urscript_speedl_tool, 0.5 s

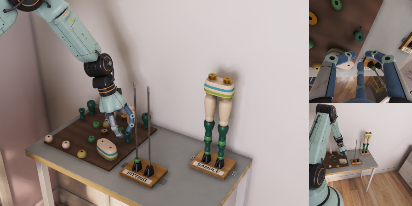R -121 794 1197, 27 95 -13, 73 -29 -62, 28, tips 0 -22 146, 19 11 147, -19 11 147. Camera 1620, 0 50 87, 100 1 0

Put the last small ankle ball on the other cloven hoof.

speedl(in_tool([0.120, -0.130, -0.014, 0.34, -0.18, 0.58]), a=5)
rq_move(206)
set_thumb([0.000, 0.000, 0.000])
set_index([0.000, 0.000, 0.000])
set_middle([0.000, 0.000, 0.000])
